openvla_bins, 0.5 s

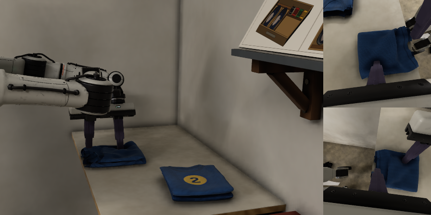R -251 124 1373, -12 85 52, 95 -5 29, 0. L -153 151 1488, 10 98 -15, -95 5 -29, 0. Base. Camera 489, 2 -98 -21

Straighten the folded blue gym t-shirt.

152 116 123 128 128 128 0 128 128 128 128 128 128 0 128 128 128
